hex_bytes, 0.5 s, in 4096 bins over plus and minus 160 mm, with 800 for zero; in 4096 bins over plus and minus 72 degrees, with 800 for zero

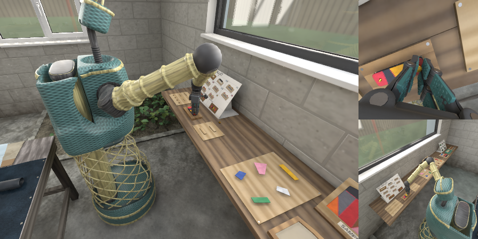R 128 682 1096, 0 100 0, -29 0 -96, 10. Base. Camera 733, 1 57 82, 100 -1 0

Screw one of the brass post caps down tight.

800807803801806D08FEE800800800
